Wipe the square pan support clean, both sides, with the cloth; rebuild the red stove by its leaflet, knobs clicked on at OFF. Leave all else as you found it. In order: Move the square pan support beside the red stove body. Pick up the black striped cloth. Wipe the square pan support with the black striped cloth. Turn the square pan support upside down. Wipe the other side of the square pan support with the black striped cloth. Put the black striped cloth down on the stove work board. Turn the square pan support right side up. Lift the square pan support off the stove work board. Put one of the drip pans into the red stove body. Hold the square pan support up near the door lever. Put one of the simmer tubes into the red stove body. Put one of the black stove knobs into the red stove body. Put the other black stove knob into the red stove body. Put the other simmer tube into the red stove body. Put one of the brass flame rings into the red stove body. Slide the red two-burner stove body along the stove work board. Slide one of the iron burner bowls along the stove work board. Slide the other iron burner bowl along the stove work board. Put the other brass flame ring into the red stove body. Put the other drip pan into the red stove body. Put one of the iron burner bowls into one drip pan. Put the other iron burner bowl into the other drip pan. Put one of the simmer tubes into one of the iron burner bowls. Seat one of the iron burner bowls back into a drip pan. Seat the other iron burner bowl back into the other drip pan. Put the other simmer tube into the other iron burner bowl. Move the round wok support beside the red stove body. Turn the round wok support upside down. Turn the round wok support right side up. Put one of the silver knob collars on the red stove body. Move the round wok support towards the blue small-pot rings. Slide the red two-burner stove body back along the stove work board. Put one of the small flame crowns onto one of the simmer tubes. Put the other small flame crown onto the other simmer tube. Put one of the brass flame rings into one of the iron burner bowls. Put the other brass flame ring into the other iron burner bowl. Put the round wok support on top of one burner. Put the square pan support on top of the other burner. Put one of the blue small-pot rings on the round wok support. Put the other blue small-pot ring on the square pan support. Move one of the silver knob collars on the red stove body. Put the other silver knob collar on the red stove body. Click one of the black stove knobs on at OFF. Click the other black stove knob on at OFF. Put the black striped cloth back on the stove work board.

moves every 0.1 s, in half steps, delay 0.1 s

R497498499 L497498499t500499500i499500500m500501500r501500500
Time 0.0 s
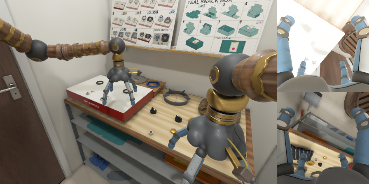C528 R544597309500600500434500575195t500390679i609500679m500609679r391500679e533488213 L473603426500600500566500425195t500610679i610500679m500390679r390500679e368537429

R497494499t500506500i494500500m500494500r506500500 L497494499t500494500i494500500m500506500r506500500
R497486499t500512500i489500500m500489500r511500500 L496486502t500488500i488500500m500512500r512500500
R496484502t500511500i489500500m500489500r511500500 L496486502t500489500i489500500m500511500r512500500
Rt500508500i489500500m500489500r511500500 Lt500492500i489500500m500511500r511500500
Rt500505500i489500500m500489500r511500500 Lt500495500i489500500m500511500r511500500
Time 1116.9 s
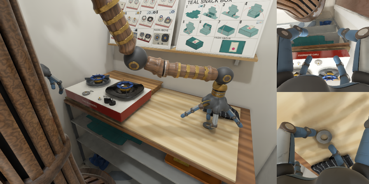C528 R597633398500600500529500596060t500460671i646500658m500540671r355500658e495542404 L367597425509599511401510491119t500570679i569500679m500431679r431500679e328537318

R497506504
R497512504502498499500
R497520504
R496520502e504498503
R498514501e503496505
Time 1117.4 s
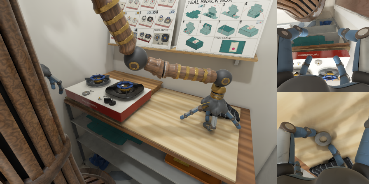C528 R597637399500600500528500596060t500460671i646500658m500540671r355500658e495542404 L367597425509599511401510491119t500570679i569500679m500431679r431500679e328537318

R497508499499498498500
hold
Rt500504496m500495493
Rt500505493
Rm500495493
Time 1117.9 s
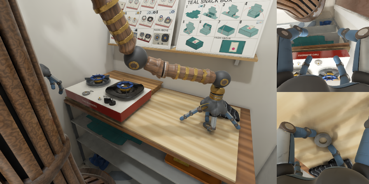C528 R597638399501600499527500596054t500463668i646500658m500536667r355500658e495542404 L367597425509599511401510491119t500570679i569500679m500431679r431500679e328537318

Rm500496497
Rt500501499 L496500497500498500500
Rt500501500
Rt500503499 L497500499500500500500
Rt500503500i499500501m500494497r500500501
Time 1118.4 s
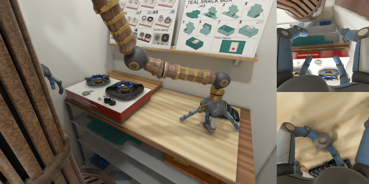C528 R597638399501600500527500596046t500467663i646500658m500532662r355500658e495542404 L367597425509599511401510490119t500570679i569500679m500431679r431500679e328537318

Rt500510495i495500504m500482490r507500506
Rt500513493i493500506m500478487
Rt500512493i492500506m501481488r510500508
Ri492500506m501482489r507500505
R497496499t500510493i492500506m501483490r504500503
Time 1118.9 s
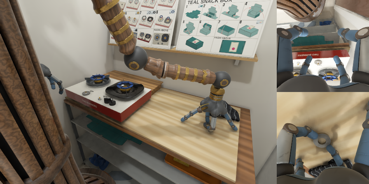C528 R597638399501600500527500596043t500468663i638500664m499530662r367500668e495542404 L367597425509599511401510490119t500570679i569500679m500431679r431500679e328537319

R499490498i492500505m501485491r501500501
R493482499t500509494i492500505m501486492
R487470505t500508494i492500505m501487492r501500500
R471460510t500508495i492500505m501487493
R454452519i492500505m501488493r501500501
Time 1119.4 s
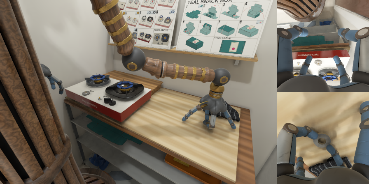C528 R595634400501600500528500596043t500468663i626500672m500530663r371500671e493543404 L367597425509599511401510490119t500570679i569500679m500431679r431500679e328538319

R435452527t500507495i494500503r505500503
R421454534i497500501e425536451
R411456537m501489494r502500501e427536432
R411456537502498504500t500507496i498500501r502500501 L498498496
R413458536i497500501r502500501
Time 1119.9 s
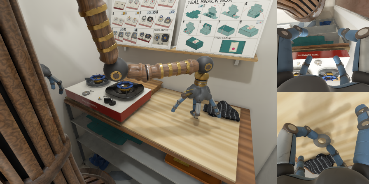C528 R576621409502600499528500596043t500468663i619500676m500530663r375500673e474552394 L367597425509599511401510490119t500570679i569500679m500431679r431500679e328538319

R412462534
R409462533504500503500t500506496r502500501
R404462531
R398464530504498503500e499498379
R395464531505498502500e496492401
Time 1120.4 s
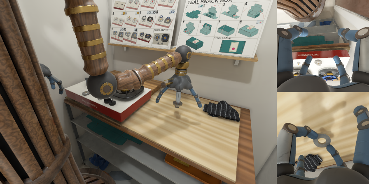C528 R552611418503600500527499596043t500467663i616500677m500530663r378500675e465556364 L367597425509599511401510490119t500570679i569500679m500431679r431500679e328538319

R392466530505500502500m501490494r502500501e495490420
R392466530e495490437
R395466531504500503500
R397466530
R393470528504500503500r501500500
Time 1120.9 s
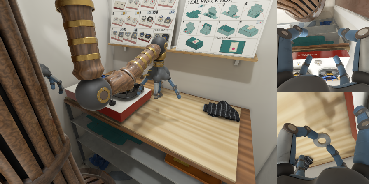C528 R524601427504600503527496596043t500467663i616500677m500530663r380500676e464554342 L367597424509599511401510490119t500570679i569500679m500431679r431500679e328537319

R391476524504500500500
R390482518504498500500
R387488513504498500500r503500501
R386494509506500499500
R385496507506500499500
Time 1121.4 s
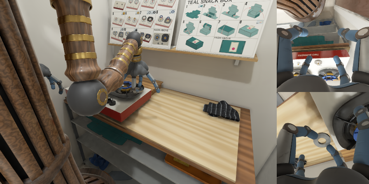C528 R495596433506600507526492596043t500467663i616500677m500530663r382500676e463551332 L367597424509599511401510490119t500570679i569500679m500431679r431500679e328537319

R386496506504500500500
R387498508504500500500
R389500512
R389504516499498503500
R391508520497498504500
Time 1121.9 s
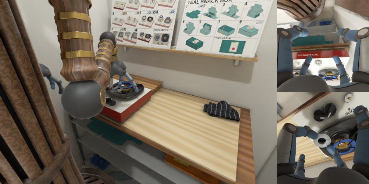C528 R465596435508599511527488596043t500467663i616500677m500530663r383500677e463549326 L367597424509599511401510490119t500570679i569500679m500431679r431500679e328537319

R396514521494500505500
R404520520492500506500
R419530517490500507500
R438536511491500509500
R462538506493500508500
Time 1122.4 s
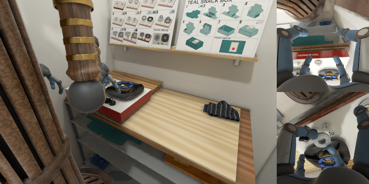C528 R439602440504600504527495596043t500467663i616500677m500530663r383500677e460553338 L367597425509599511401510490119t500570679i569500679m500431679r431500679e328537319

R480538501494500505500
R493528499
R497516499499498503500
R500508500
R500502500501500502500
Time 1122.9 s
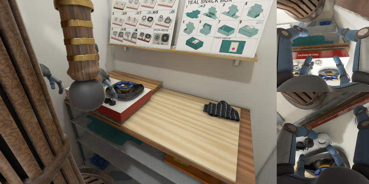C528 R435609441501600500527500596043t500467663i616500677m500530663r383500677e459554341 L367597425509599511401510490119t500570679i569500679m500431679r431500679e328537319

hold
hold
R501504497
R500510500
R498516501500498500500
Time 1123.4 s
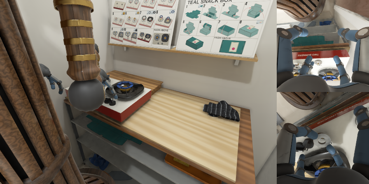C528 R435610441500600500527500596043t500467663i616500677m500530663r383500677e459554341 L367597424509599511401510490119t500570679i569500679m500431679r431500679e328537319

R499518503
R498518501500498500500
R500514500
R499510498
R500506500
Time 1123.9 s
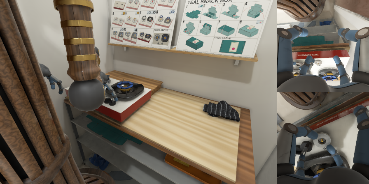C528 R435615441500600500525500597043t500467663i616500677m500530663r383500677e459554341 L367597425509599511401510490119t500570679i569500679m500431679r431500679e328537319

R502502499
R502502499
R502502499
R502502499
R502506499
R501508497
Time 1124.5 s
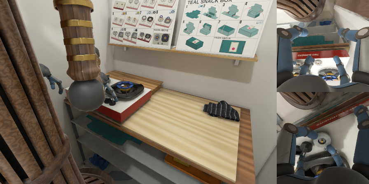C528 R435615441500600500525500597043t500467663i617500676m500530663r383500677e459554341 L367597424509599511401510490119t500570679i569500679m500431679r431500679e328537319

hold
R501508497
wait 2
R500506500
R500504500
hold
R501502497t500504498m501492496
Rt500501499i499500500m500497499
Rt500500501i500499500m500501500r500499500
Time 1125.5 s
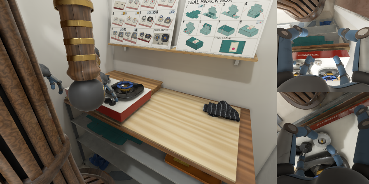C528 R435615441500600500525500597043t500467663i617500676m500530663r383500676e459554341 L367597424509599511401510490119t500570679i569500679m500431679r431500679e328537319

Rt500499501i500499500m500502500r500499500
Rt500498503i500500501m500503500
Rt500497504i499500500m500503500
Rt500496506i504501498m500506506r494500497
Rt500497503i512501494m500506506r486500492
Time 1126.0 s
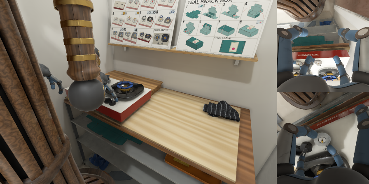C528 R435615441501600500525500597048t500465666i618499676m500532663r383499676e459554341 L367597424509599511401510490119t500570679i569500679m500431679r431500679e328537319

Rt500499500i518501490r478501486
R500500500i520500487r480501487
Ri515500489
Ri510500492r492500494
Rt500499501
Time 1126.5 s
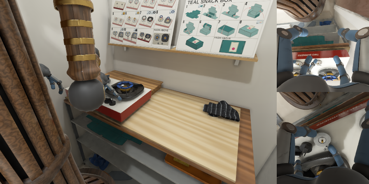C528 R435616441500600500525500597055t500463668i640500662m500538669r358500661e459554341 L367597425509599511401510490119t500570679i569500679m500431679r431500679e328537319

Ri503500497r498500498
hold
Rr499500499
Rr496500497
hold
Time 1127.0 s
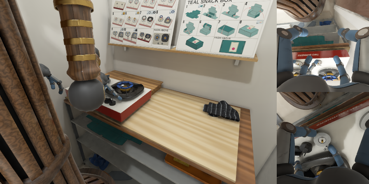C528 R435616441500600500525500597056t500462669i646500658m500538669r357500660e459554341 L367597425509599511401510490119t500570679i569500679m500431679r431500679e328537319

Rr498500498
hold
hold
R499488498
R499476498
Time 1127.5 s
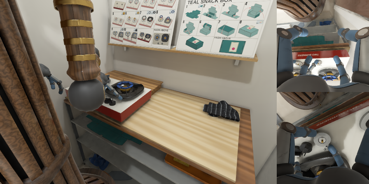C528 R435616441500600500525500597056t500462669i646500657m500538669r354500657e459554341 L367597424509599511401510490119t500570679i569500679m500431679r431500679e328537319

R500462500
R500454500
R500458500
R501470497
R508478489504496498500
